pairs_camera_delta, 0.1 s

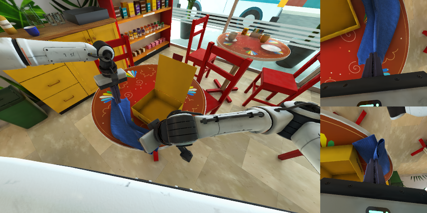R -58 128 458, -41 30 86, -75 43 -50, 2. L -233 -33 590, -8 67 74, -75 45 -49, 2. Base. Head 9 52. Camera 1253, 0 -62 -78

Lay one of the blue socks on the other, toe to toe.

R: position x=+19 y=+1 z=+29 rotation rx=+5.0 ry=+4.6 rz=-3.0 grip=+2 | L: position x=+19 y=+1 z=+29 rotation rx=+2.5 ry=+2.4 rz=-1.9 grip=-1 | base forward=+0 left=+0 turn_left=+0.0 | head pan=-0.2 tilt=+0.0
